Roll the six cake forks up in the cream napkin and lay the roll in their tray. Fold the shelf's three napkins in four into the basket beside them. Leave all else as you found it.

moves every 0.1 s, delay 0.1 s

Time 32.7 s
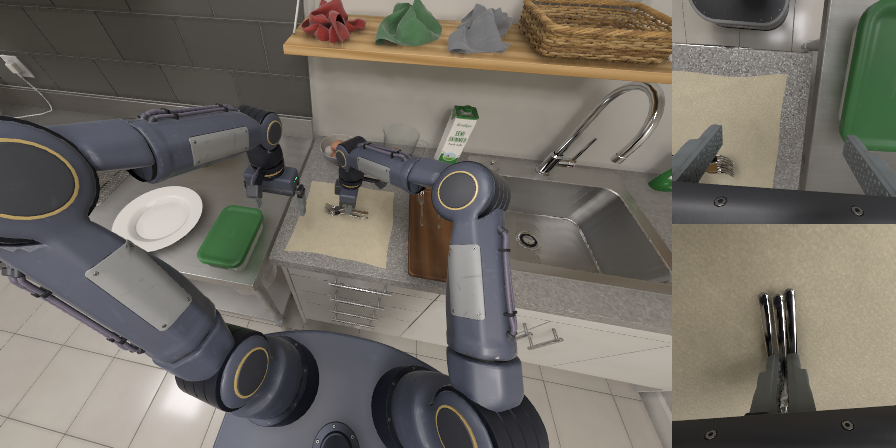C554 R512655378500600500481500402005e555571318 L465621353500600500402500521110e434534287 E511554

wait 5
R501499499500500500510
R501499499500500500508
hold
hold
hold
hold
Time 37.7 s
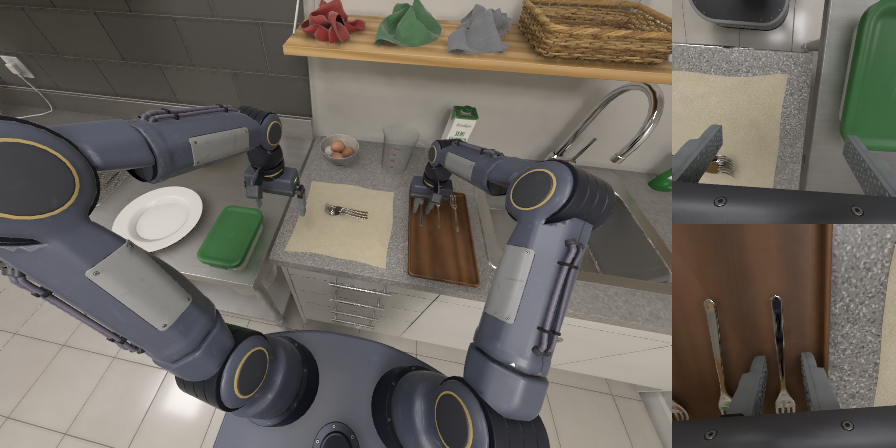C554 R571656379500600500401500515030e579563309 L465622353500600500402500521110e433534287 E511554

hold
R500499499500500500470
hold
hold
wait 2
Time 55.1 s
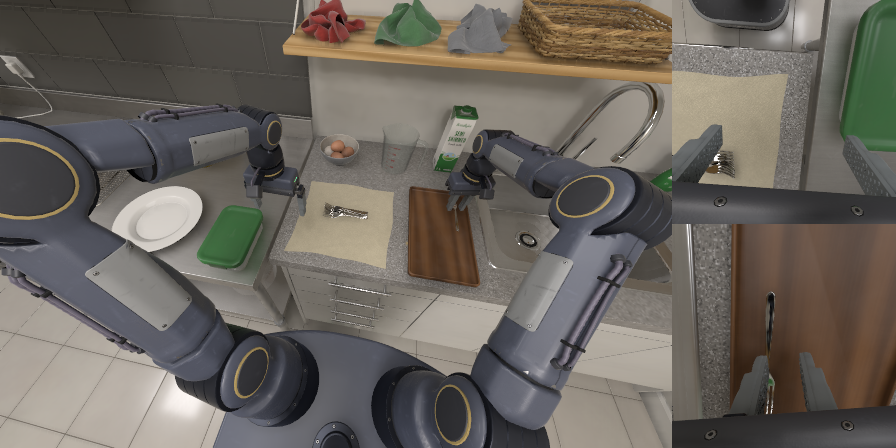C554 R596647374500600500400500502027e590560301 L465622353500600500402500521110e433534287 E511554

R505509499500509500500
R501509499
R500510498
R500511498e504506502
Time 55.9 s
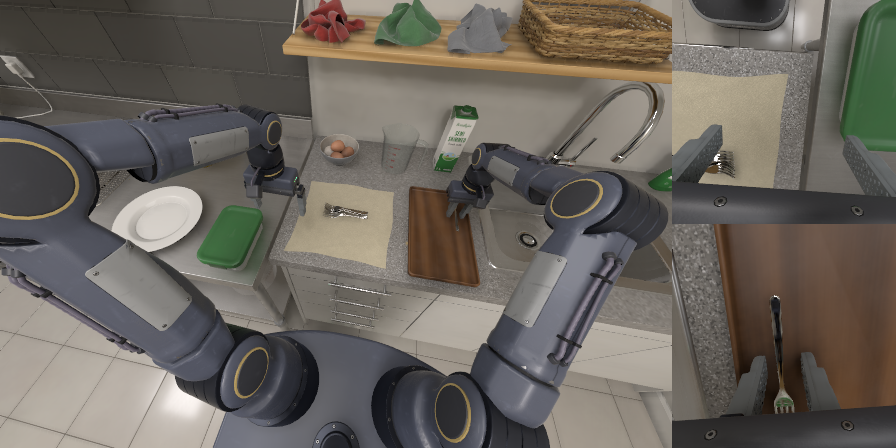C554 R598656374500600500401500514030e592564303 L465621353500600500402500521110e433534287 E511554

R500499499
hold
R500499499500499500469
hold
R500499499500500500500
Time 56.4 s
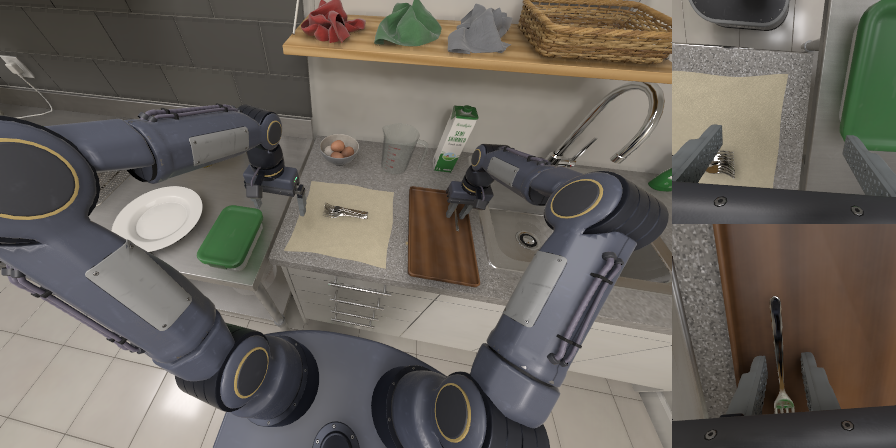C554 R598656374500600500401500513030e592564303 L465621353500600500402500521110e433534287 E511554

hold
hold
hold
hold
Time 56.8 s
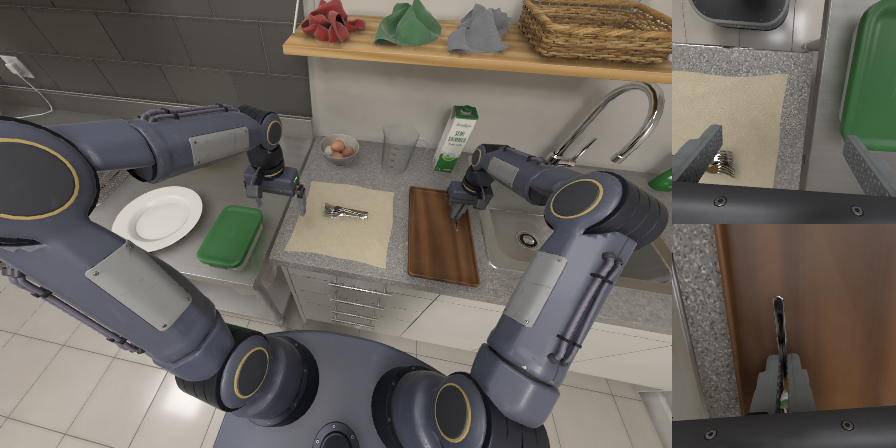C554 R598656374500600500401500514006e592564303 L465621353500600500402500521110e433534287 E511554

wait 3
R499500499
hold
hold
R499490499
R499481499
R499477500
R499481499500499500500
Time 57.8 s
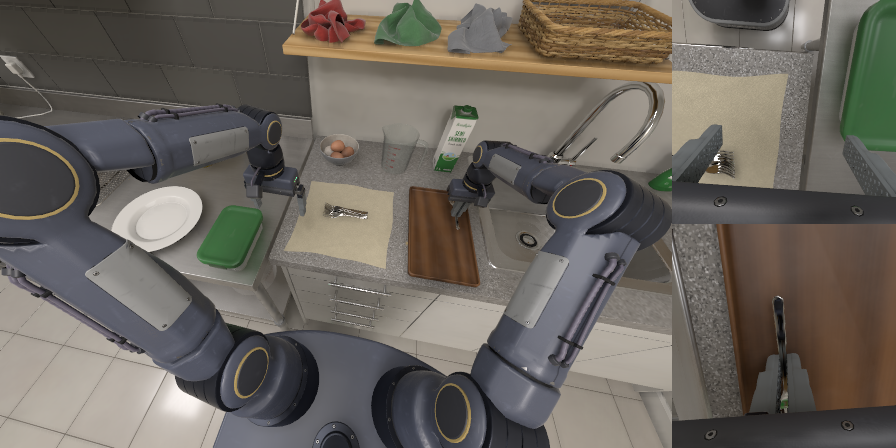C554 R598653374500600500401500514006e591563302 L465621353500600500402500521110e433534287 E511554

R496485500500493500500
R491488499500487500500
R483490499500484500500
R475491500500483500500
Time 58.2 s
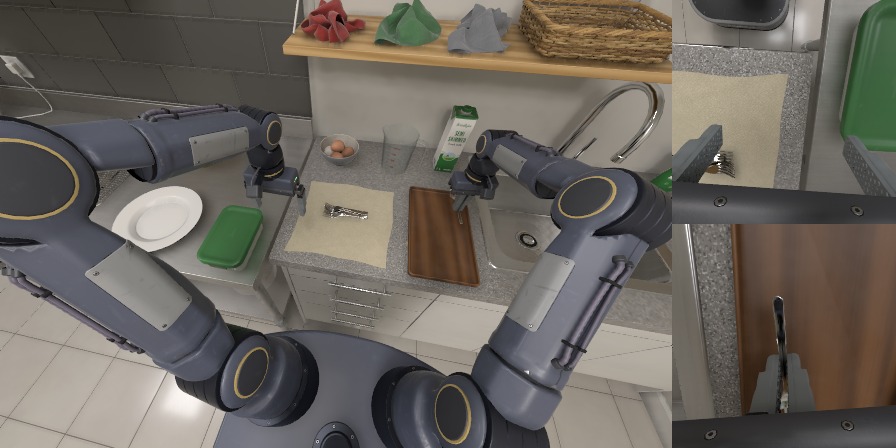C554 R596646375500600500400500504006e591560301 L465621353500600500402500521110e433534287 E511554

R468491501500483500500
R464492501500483500500
R459493501500483500500
R457494501500483500500
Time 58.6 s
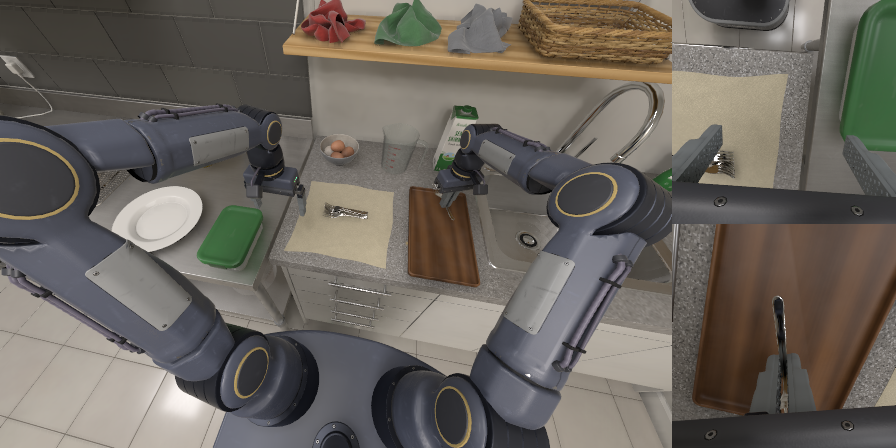C554 R583643375500600500402500479006e587558301 L465621353500600500402500521110e433534287 E511554

R456494501500483500500
R456495501500483500500
R459497501500483500500
R460498501500483500500
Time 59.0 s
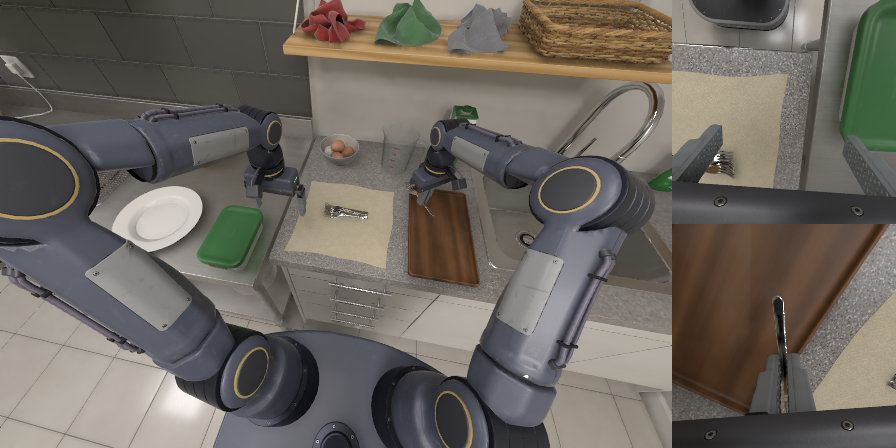C554 R565641376500600500411500455006e580557303 L465621353500600500402500521110e433534287 E511554

R461499501501483500500
R462500500501483501500
R461502500500483501500
R458503501500483500500
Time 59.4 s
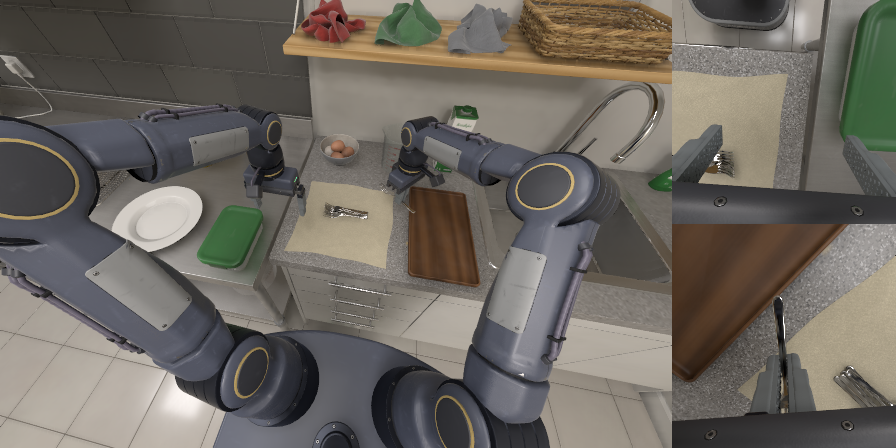C554 R548640377500600500425500434006e574558306 L465621353500600500402500521110e434534287 E511554

R456504502500484500500
R456504501501484500500e480511513
R458505501501483500500
R463506501500483500500
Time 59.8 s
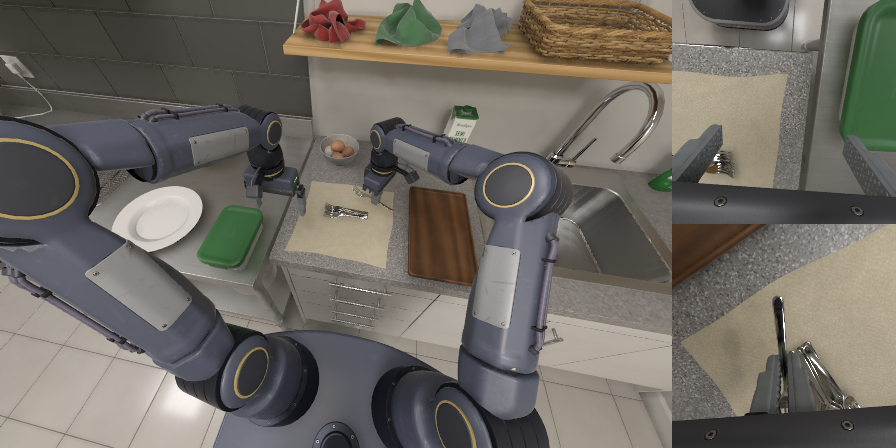C554 R530642378500600500444500417006e566562311 L465622353500600500402500521110e434534287 E511554

R466507500500483500500
R473506500500483500500
R480506500501483501500
R488507500500485501500
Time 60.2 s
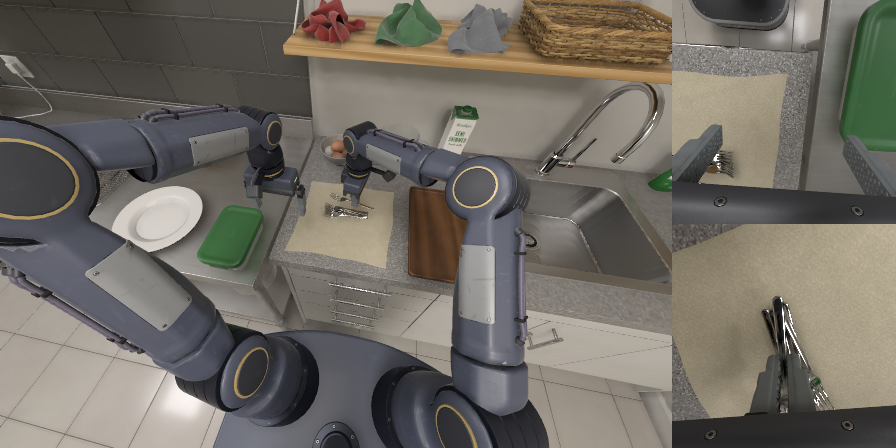C554 R515645378500600500466500406006e557566315 L465622353500600500402500521110e434534287 E511554

R494507499500490500500
R498507499
R501508499
R501509498
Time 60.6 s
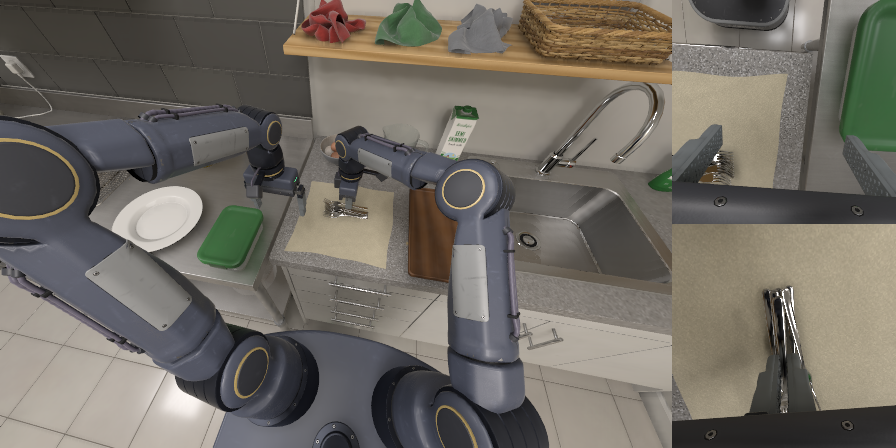C554 R512649378500600500481500402006e556569317 L465622353500600500402500521110e434534287 E511554

R501510498
R501509499
hold
R501501499
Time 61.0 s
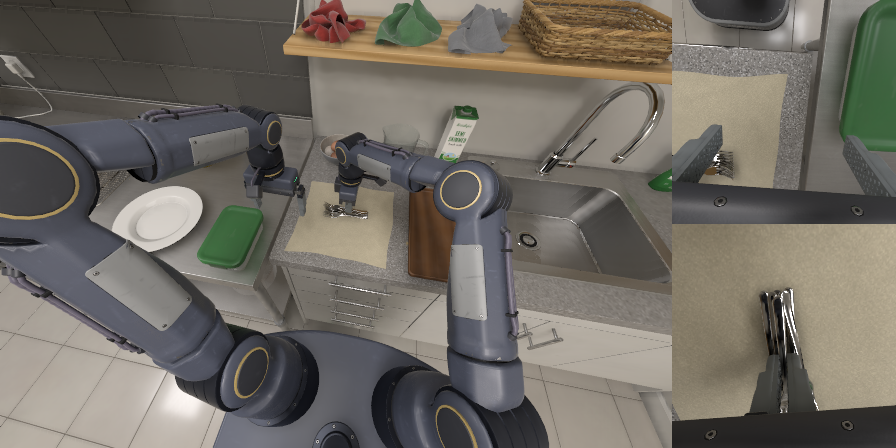C554 R512653378500600500481500402006e556570318 L465622353500600500402500521110e434534287 E511554

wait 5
R501499499
hold
hold
R501499499500500500510
R501499499500500500508
hold
hold
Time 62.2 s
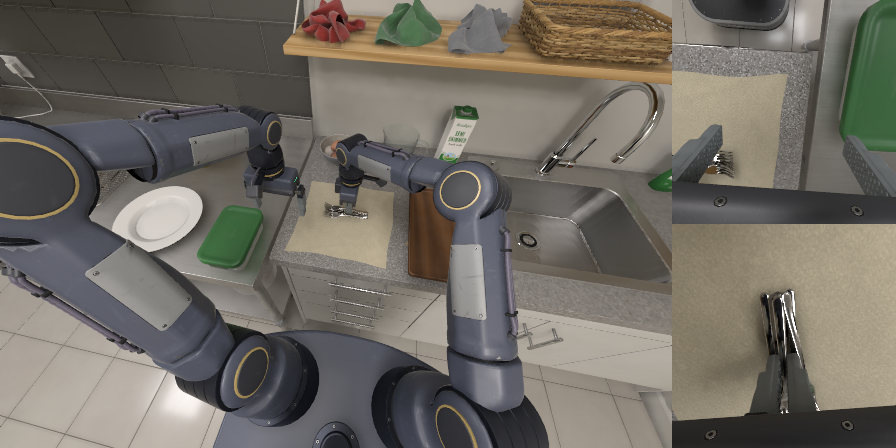C554 R512654378500600500481500402006e556571318 L465622353500600500402500521110e434534287 E511554

hold
hold
hold
hold
R500493498 L504501508500507500494
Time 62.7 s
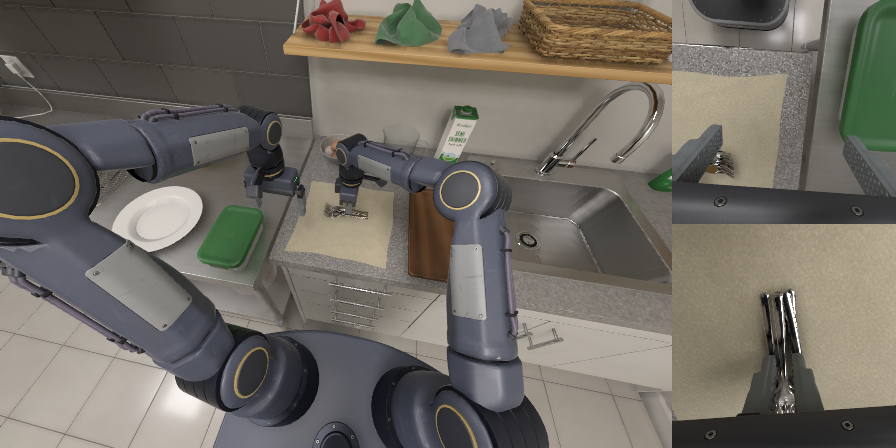C554 R512654378500600500481500402014e556571318 L465622353500600500402500521110e434534287 E511554

R500487498 L506502517500514500489
R501485499 L508503521500517500500
R501487499 L508504521500517500484
R500489499 L508505520501517500500
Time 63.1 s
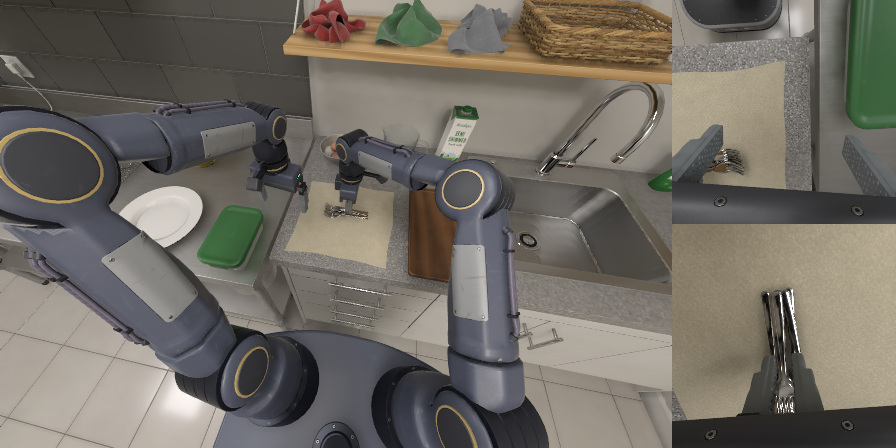C554 R512650378500600500481500402014e556569317 L467623359500600500407500537102e436535293 E511554

R500492499500500500505 L508505521501518500494
R504495501 L508506520501517500500
R509497505500500500511 L509507520500517500494
R515498510 L509507520500517500500
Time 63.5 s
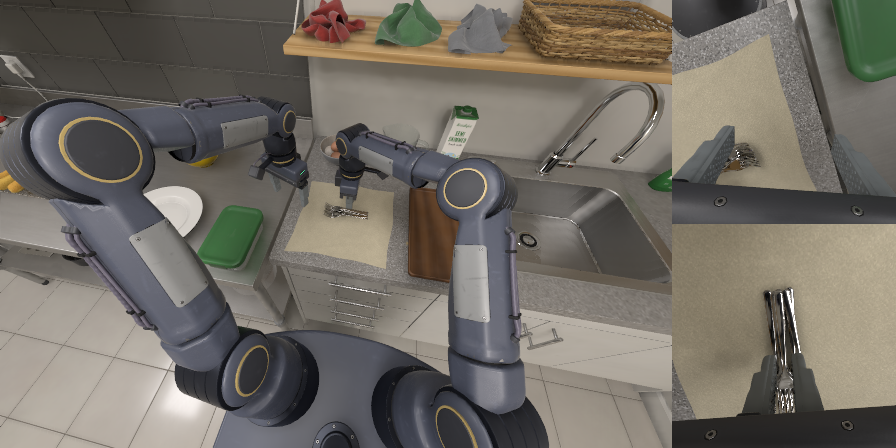C554 R513646379500600500481500402014e556568316 L471625368500600500419500559088e438539302 E511554

R519498513500500500505 L509507521500517500495
R524498517 L509508521501517500500
R527498519500500500505 L510509520501517500495
R528499520 L511509519501517500500
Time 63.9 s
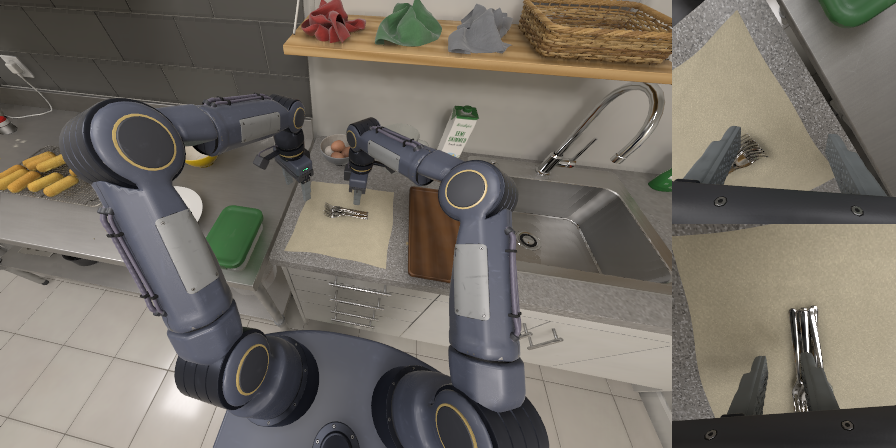C554 R520646385500600500481500402029e558571318 L474629377500600500437500578077e441544311 E511554

R528498520501500500505 L511510520500517500494
R526499518 L512511520500518500500
R523499515500500500506 L513512520500518500495
R516499510 L514512519501517500500
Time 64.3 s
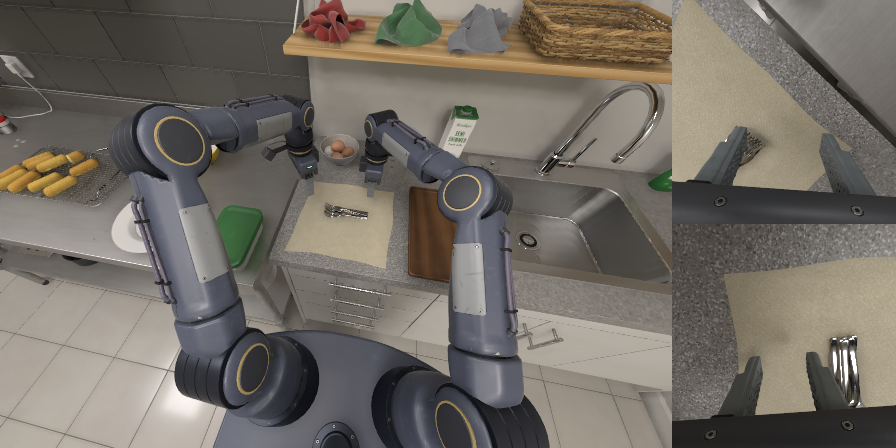C554 R531645393500600500481500402039e560576320 L479633386500600499459501591066e444550320 E511554

R510499507 L515513519501517500495
R505501503 L517515518501518500500
R502502500 L518516518500518500494
R501505499 L518516518500517500500
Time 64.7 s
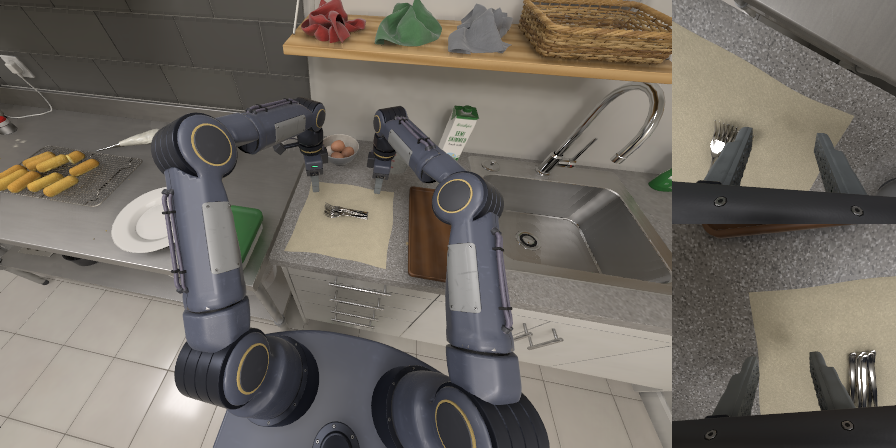C554 R536646397500600500481500402045e559581322 L485640395500600500484500599056e449558328 E511554

R500507499 L518517518501517500495
R500509498 L519519519501518500500
R500509498 L518517517501516500500
R501506498 L511510510500510500500
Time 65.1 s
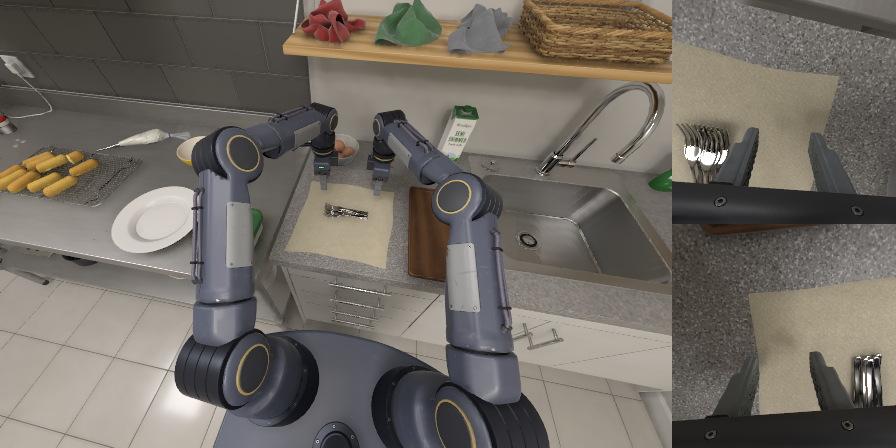C554 R536649397500600500481500402045e560581322 L493647403500600500510500599045e456569336 E511554

hold
L500499499
hold
hold
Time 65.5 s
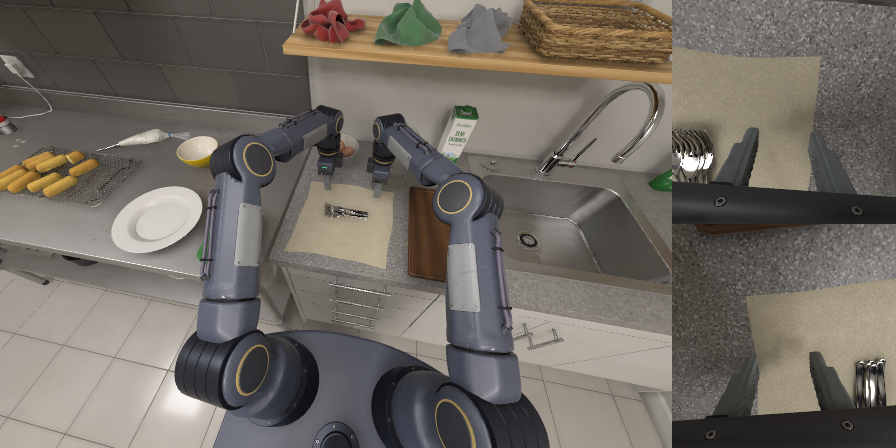C554 R536650397500600500481500402045e560582322 L496650406500600500519500598045e459573339 E511554

hold
hold
L499499498
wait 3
R500506499 L500506499
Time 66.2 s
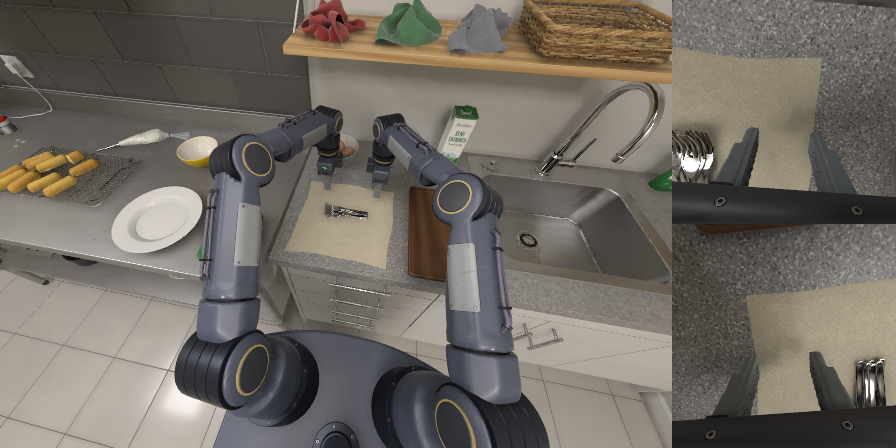C554 R536650397500600500481500402045e560582322 L495650406500600500519500598045e458573339 E511554

R500512499 L500512499
R500514499 L500514499
R500510499 L500511499
R500508498 L500508498
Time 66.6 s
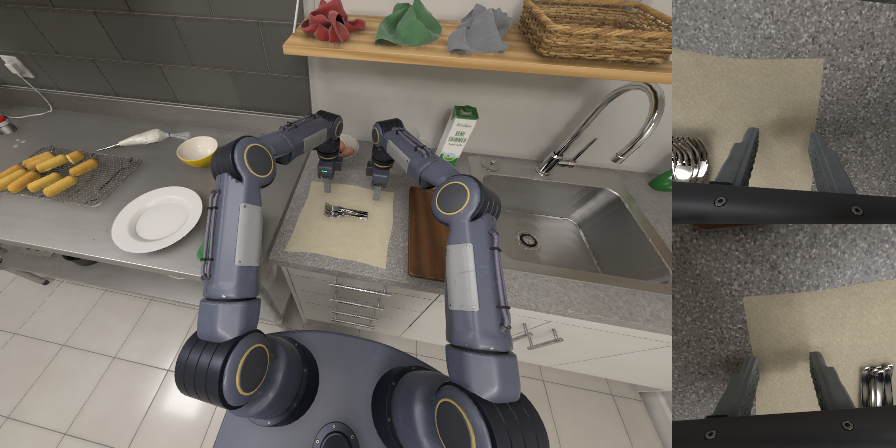C554 R536655397500600500481500402045e560584323 L495654406500600500519500598045e458575339 E511554

R501506498 L500506498
R501505498 L500504499
R500503499 L500502499
hold
